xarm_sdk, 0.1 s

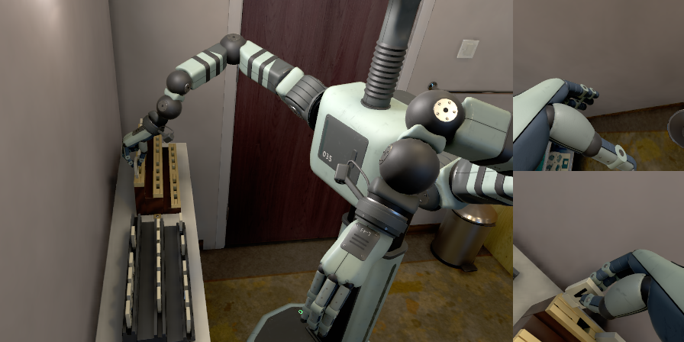R 498 -436 196, 3 0 -100, 94 -34 3, 3, tips 13 29 104, 20 46 105, 6 45 106, -8 34 51. L 460 341 434, 0 0 -100, -96 -29 0, 81, tips 13 10 103, 18 -89 104, 3 -89 105, -11 -90 102. Base. Camera 767 573 862, -48 -68 -55, -85 52 10
right.set_servo_cartesian([498.2, -436.4, 195.6, 178.3, -0.5, 69.9])
right.set_gripper_position(36)
right.move_thumb(13.0, 29.4, 104.3)
right.move_index(20.2, 45.8, 105.3)
right.move_middle(5.8, 45.0, 105.5)
right.move_ring(-8.2, 33.8, 50.7)
left.set_servo_cartesian([460.3, 341.3, 433.6, 180.0, -0.1, -73.2])
left.set_gripper_position(850)
left.move_thumb(12.6, 10.3, 103.3)
left.move_index(17.7, -89.0, 104.3)
left.move_middle(3.4, -89.5, 105.3)
left.move_ring(-10.6, -90.1, 102.1)
base.move(0.0, 0.0, 0.0)

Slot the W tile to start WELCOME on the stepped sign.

right.set_servo_cartesian([483.5, -473.0, 192.7, 178.1, -0.4, 69.9])
right.set_gripper_position(0)
right.move_thumb(13.6, 40.8, 100.5)
right.move_index(18.9, 41.1, 103.3)
right.move_middle(4.7, 39.0, 102.4)
right.move_ring(-8.2, 33.8, 49.2)
left.set_servo_cartesian([460.8, 341.1, 433.6, 179.9, -0.1, -73.2])
